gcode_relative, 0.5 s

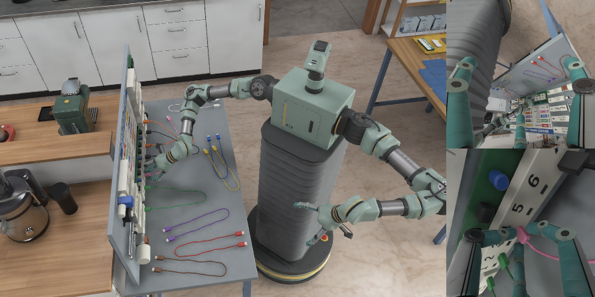R 494 -563 96, 55 -56 -62, -43 44 -79, 24, tips 0 -16 140, 21 7 143, -21 8 143. L 383 230 286, -2 -53 -85, 88 39 -27, 142, tips 0 82 147, 71 -41 147, -71 -41 147. Base. Camera 1120 437 1491, -51 -43 -74, -61 79 -4

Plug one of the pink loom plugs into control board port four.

T1 G91 G1 X-0.4 Y0.3 Z-0.1 A0.0 B0.0 C0.0 S23.7
T1 M100 (thumb) 0.0 -4.9 6.1
T1 M100 (index) -6.3 -0.4 3.3
T1 M100 (middle) 6.7 -1.7 3.2
M100 (base) -0.2 0.2 0.0
